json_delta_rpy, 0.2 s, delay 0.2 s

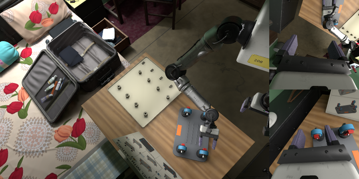R 483 -105 144, 89 23 -40, 25 -97 0, 60. L 368 -18 526, 0 0 -100, 0 -100 0, 94. Base. Camera 753 -222 1299, -31 -33 -89, -48 87 -15

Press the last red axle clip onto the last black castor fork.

{"right": {"position": {"x": -0.4, "y": -0.1, "z": 12.1}, "grip": 0.86}}
